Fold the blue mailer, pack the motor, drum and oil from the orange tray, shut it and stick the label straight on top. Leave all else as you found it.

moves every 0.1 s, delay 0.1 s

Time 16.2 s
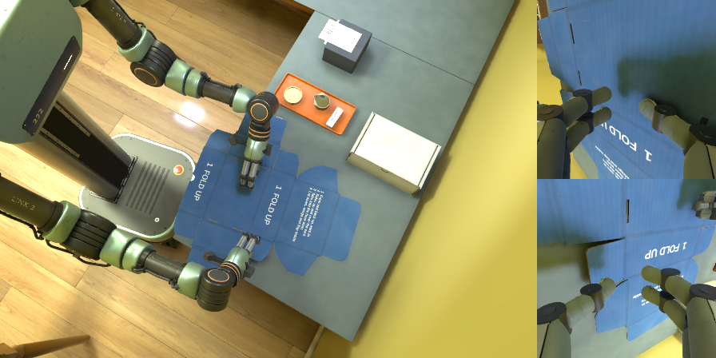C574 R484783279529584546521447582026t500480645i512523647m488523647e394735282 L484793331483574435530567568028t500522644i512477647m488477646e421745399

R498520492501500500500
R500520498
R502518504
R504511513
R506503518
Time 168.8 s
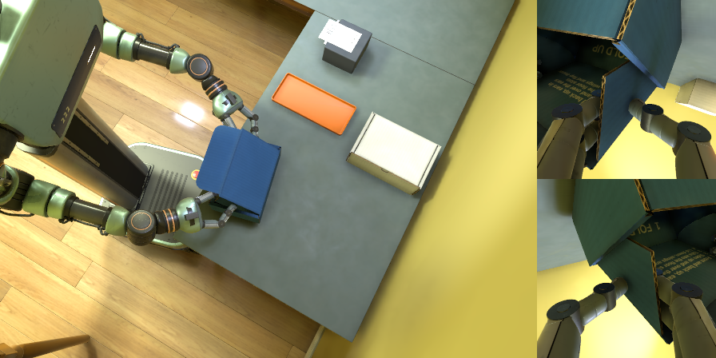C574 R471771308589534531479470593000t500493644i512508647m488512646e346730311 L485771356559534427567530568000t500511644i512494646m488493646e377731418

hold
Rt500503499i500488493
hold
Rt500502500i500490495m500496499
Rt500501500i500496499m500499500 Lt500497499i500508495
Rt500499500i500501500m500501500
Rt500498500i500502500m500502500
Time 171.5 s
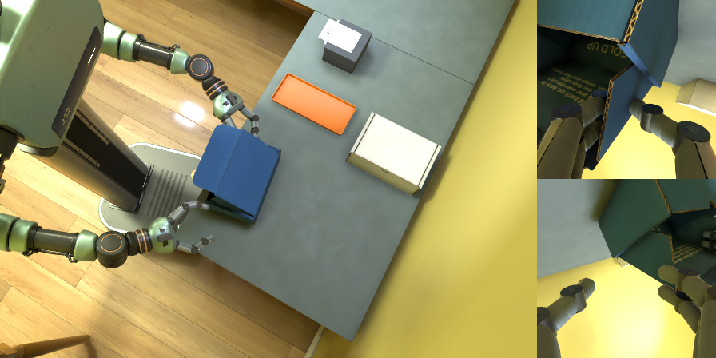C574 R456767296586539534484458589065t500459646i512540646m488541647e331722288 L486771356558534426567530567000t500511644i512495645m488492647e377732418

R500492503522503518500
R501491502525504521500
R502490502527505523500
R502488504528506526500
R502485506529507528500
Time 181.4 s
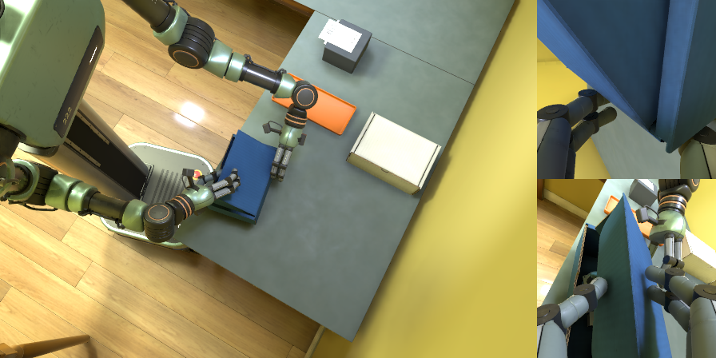C574 R468768328562548563576442470039t500472645i512527647m488529647e356733315 L504787335472557423523582552019t500519645i512482646m488483647e450723400

R494509502498500494500m500497500
R495509502498500496500m500496500
R496507502499500498500m500495499
Rt500502500m500494499
Rm500493499
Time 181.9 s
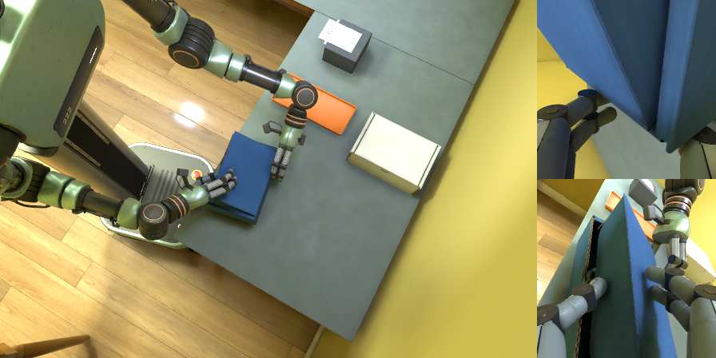C574 R466771329565545561571436471041t500471645i512527647m488531647e353732316 L504787335472557423524582552020t500519645i512482646m488483647e450723400

hold
Rm500492499 Li500498501
R496500502501499503500t500494500i500509500m500501499
R489498504502498510500t500492500m500502499
R487498504504498515500t500492500i500507500m500502499 Li500498501
R491501503505499515500t500494500m500500499 Li500499500
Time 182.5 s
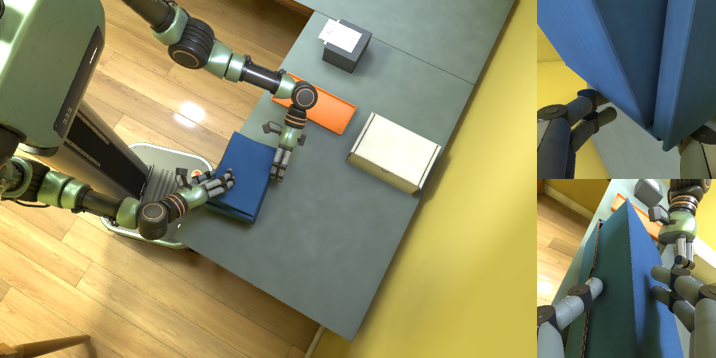C574 R463771330558551564579446471054t500464646i512534647m488535647e354732317 L504787335472557423523582552020t500519645i512480647m488483647e450723400

R495505501505500514500t500499500m500499499 Li500501500
R497509500504500514500 L499499500
R498512500503500511500 L500497499
R498514500502500506500m500497500 L503494498
R497515500 L505490498
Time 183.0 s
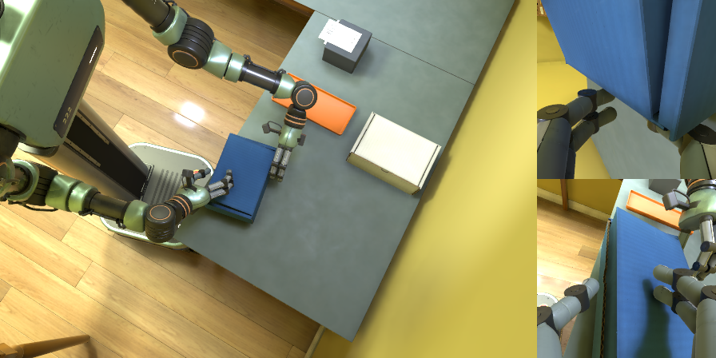C574 R462775331548556567588465467056t500463646i512535647m488536646e358733314 L504786334472557423523582552020t500519645i512481647m488483647e449723400

R498513500 L505486498
R499510500m500497501 L504480498
L504472499
R499500500m500498501 L502467499
R499495501 L500461500
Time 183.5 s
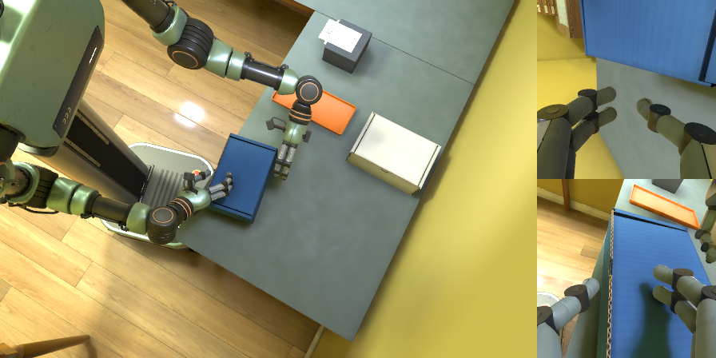C574 R461779331548556568588465467055t500463646i512535647m488536647e358734313 L507774333472557423524582552020t500519645i512481647m488483647e449724400

R499484501 L497458500
R500471500m500499500 L495456501
R499470500m500501500 L494463502
R498483501m500502500 L496481501
hold
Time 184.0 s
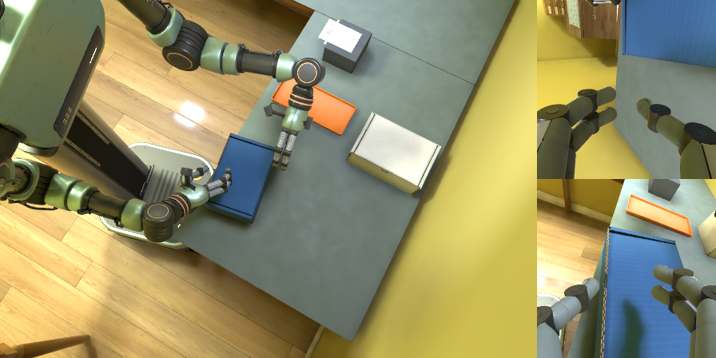C574 R461769331547557568588466467055t500463646i512535647m488534647e358733315 L506756334472558423524582553020t500519645i512481647m488483647e445726400

hold
hold
hold
R494499481
R491499465
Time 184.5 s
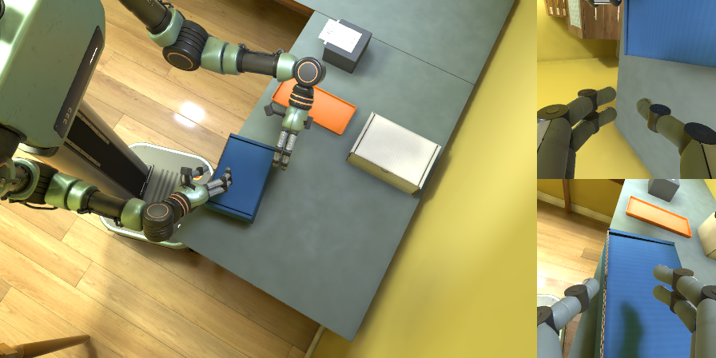C574 R460769328547557568588466467055t500463646i512535647m488535647e356734311 L506755334472557423524582552020t500519645i512481647m488483647e446726400

R493499473 L498499499
hold
hold
R500499502
hold
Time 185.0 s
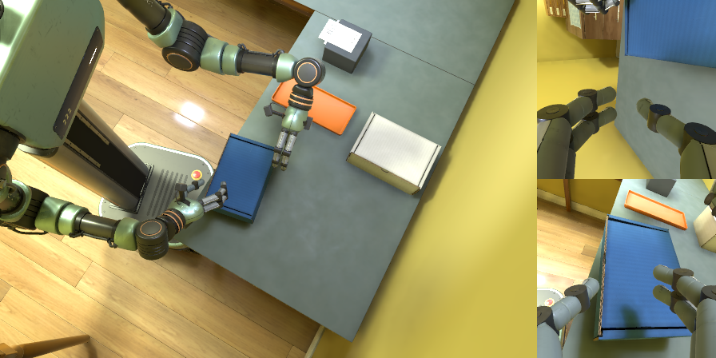C574 R459769321547556568588466467055t500463646i512535647m488535647e354734301 L506755334472557423524582552020t500519645i512481647m488483647e446726400

hold
B499507495
B496519486
R499499503 B494534477
B492545469
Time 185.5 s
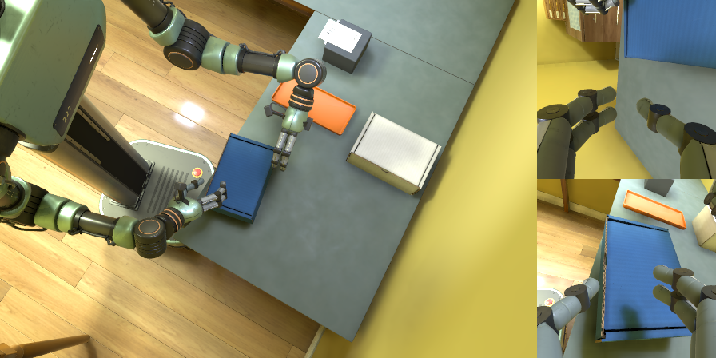C574 R457769324550556566587466464055t500463646i512535647m488535647e352734309 L505755335469558425526582552020t500519645i512481647m488483647e447726405

B491555463
B490559459
B491561457
B491559458
B492552463
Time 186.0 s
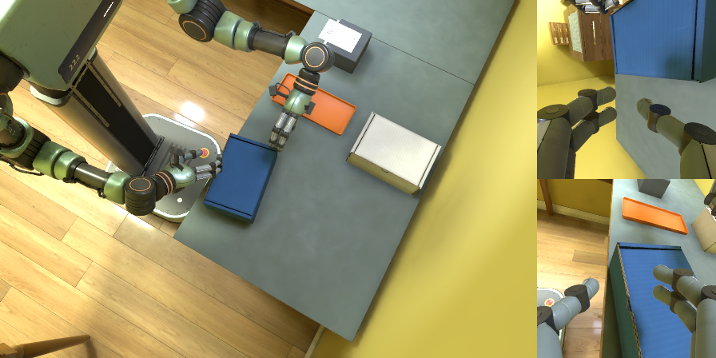C574 R456769345559557558580466451055t500463646i512535647m488535647e349734344 L504755349458557430533582547020t500519645i512481647m488483647e458726425

B493544469
B494533476
B496522485
B499508494
hold
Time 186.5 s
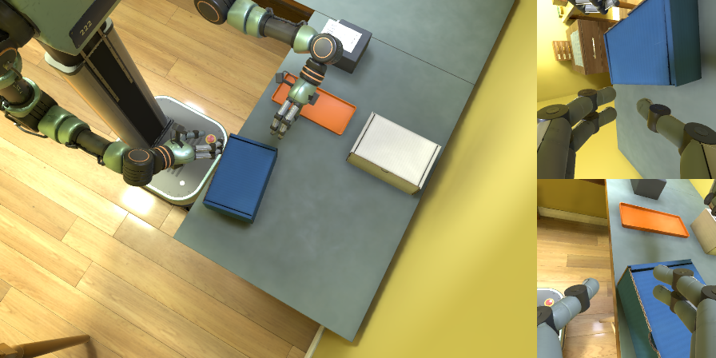C574 R457768355563557553576466445055t500463646i512535647m488535647e350734362 L505755355452557433536582544020t500519645i512481647m488483647e465726434

hold
hold
hold
hold
hold
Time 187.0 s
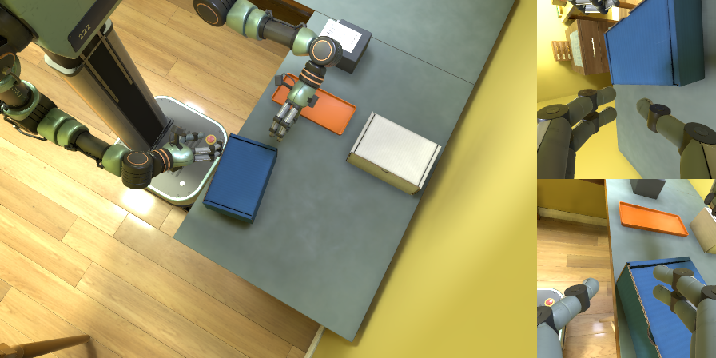C574 R456769354563556553576466445055t500463646i512535647m488535647e350734362 L505755354453557433537582544020t500519645i512481647m488483647e464726434

hold
hold
hold
L522501507503489496500t500502500i500499499m500497500
L545504515506479493500
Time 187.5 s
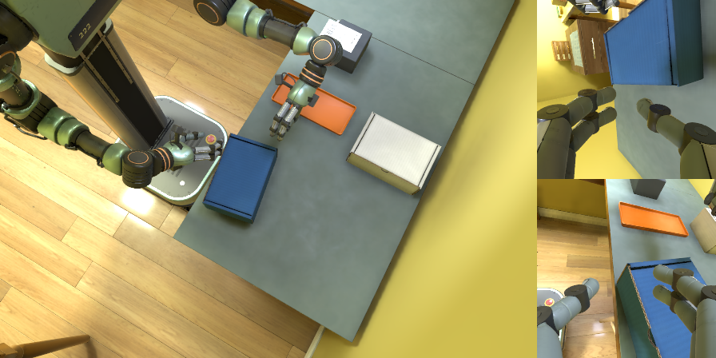C574 R456769354563556553576466445055t500463646i512535647m488535647e350734362 L509756354458560431535580548020t500519645i512481647m488482647e465726435

L553503520507475492500m500498500
L553501521506474492500i500499500
L550499522504475492500
L549496524503475491500
L548494527502476491500
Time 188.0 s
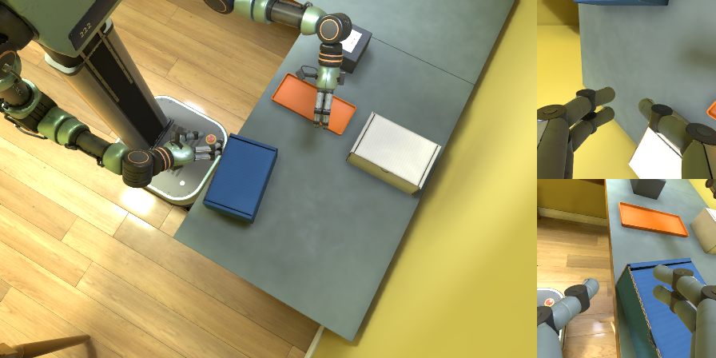C574 R456769354563556553576466445055t500463646i512535647m488535647e350734362 L539757365501569428519571568023t500521645i512480646m488480647e468726445

L548493530500476491500
L546491531499477491500
L545489533498477490500
L542486535497477489500
L540484537496478488500
